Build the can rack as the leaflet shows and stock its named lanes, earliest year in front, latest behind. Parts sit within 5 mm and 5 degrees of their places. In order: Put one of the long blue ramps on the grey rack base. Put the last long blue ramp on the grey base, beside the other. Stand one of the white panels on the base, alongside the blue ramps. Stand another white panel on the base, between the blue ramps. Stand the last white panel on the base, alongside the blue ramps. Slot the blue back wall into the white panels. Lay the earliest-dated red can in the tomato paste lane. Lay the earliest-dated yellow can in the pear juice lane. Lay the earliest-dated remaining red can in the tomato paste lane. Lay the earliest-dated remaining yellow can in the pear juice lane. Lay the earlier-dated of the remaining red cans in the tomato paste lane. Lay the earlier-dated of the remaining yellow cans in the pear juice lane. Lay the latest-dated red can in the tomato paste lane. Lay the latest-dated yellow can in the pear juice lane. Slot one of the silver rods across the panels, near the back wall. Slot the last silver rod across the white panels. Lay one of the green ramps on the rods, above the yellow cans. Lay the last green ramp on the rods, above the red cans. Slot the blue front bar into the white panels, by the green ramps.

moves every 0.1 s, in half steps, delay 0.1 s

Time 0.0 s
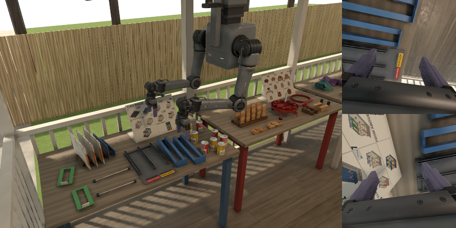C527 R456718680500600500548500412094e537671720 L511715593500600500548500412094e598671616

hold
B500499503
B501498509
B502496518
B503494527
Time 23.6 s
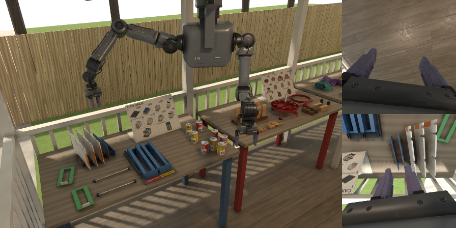C527 R369673625503600502421504439030e415559665 L598708552500600500600500505094e613666641

R424432509500496500500
R442450508
R462468505
R482486501
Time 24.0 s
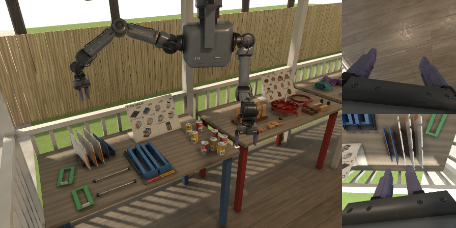C527 R354660627503600502422504437030e417557659 L598708552500600500600500505094e613666641

hold
hold
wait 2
R500504500 L500504500
R500514500e500516498 L500512500e500512498
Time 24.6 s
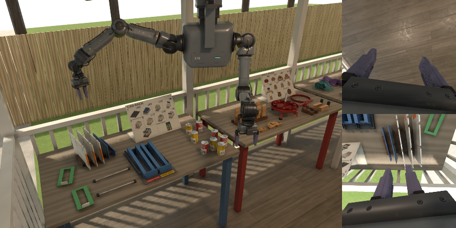C527 R353659627503600502422504437030e417557658 L598708552500600500600500505094e613666641

R500524500e500528498 L500522500e500526498
R502532502e500534498 L500532502e500534498
R500536500e500538498 L500538500e500536500
R500546500e498544498 L500546500e500538500
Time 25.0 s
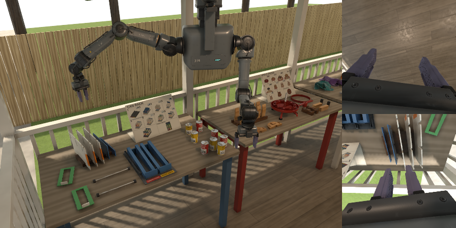C527 R353664627503600503422504437030e417562658 L598713552500600500600500505094e613671641

R500550500e498546498 L500548500e500540500
R500546500e500544498 L500546500e500540500
R500540500e500542498 L500542500e500540500
R500538500e500542498 L500540500e500540500
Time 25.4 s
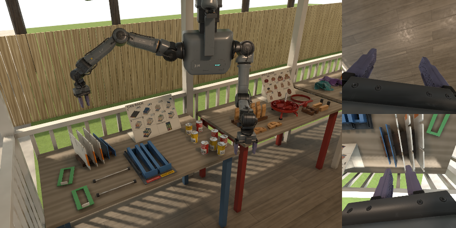C527 R353674627503600503422504437030e416572658 L598723552500600500600500505094e613679641

R500540500e500542498 L500540500e500540500
R500540502e500540498 L500538500e500540498
R500540502e500540498 L500538500e500540498
R500538500e500542498 L500538500e500540498
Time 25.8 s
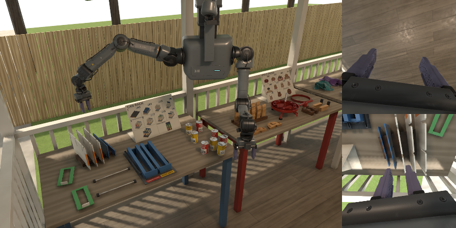C527 R353683627503600503422504437030e416581658 L598732552500600500600500505094e613688641

R500540500e500542498 L500540500e500540500
R500538500e500542498 L500540500e500540500
R500540500e500542498 L500542500e500540500
R500540500e500542498 L500538500e500540500
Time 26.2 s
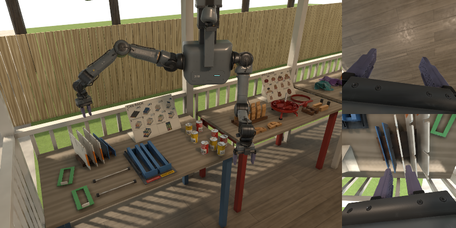C527 R353692627503600503422504437030e416590658 L598741552500600500600500505094e613697641

R500540500e500542498 L500540500e500540500
R500540500e500542498 L500540500e500540500
R500540500e500542498 L500542502e500540500
R500540500e500542498 L500540500e500540500
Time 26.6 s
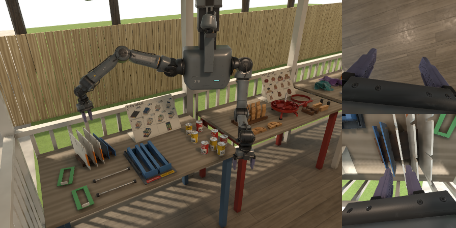C527 R353701627503600503422504437030e416599658 L598750552500600500600500505094e613706641

R500540500e500542498 L500540500e498540498
R500540500e500542498 L500540500e498540498
R500538500e500540498 L500538500e500540498
R500540500e500540498 L500540500e500540498
